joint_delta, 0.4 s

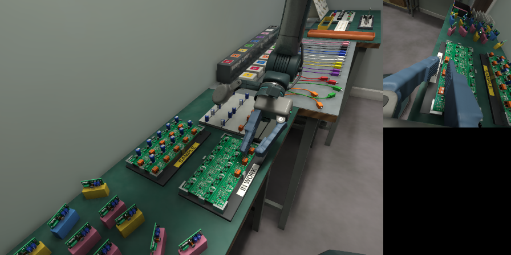R joints 7 66 109 74 59 5, 465 155 60, -9 84 -53, 99 11 1, 18. Torso joints 316. Base. Camera 285 518 424, 57 -57 -59, -75 -65 -9

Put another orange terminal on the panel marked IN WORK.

R605516420355542560500 B500500500
